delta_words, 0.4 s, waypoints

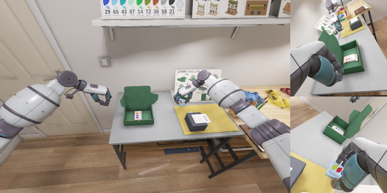R 299 614 607, -1 100 1, -100 -1 -2, 45, tips 22 23 153, 30 89 154, 6 89 155. L -263 504 484, 8 100 3, -92 9 -39, 0, tips 21 -50 153, 30 -65 155, 6 -63 154. Base. Camera 1524, 0 67 74, 100 0 0

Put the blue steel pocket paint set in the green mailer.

R left 150 up 21 near 33 ccw 1 close 14t500515497i500491498m500493498 L near 1t501497500i500502499m500500500 B500500500
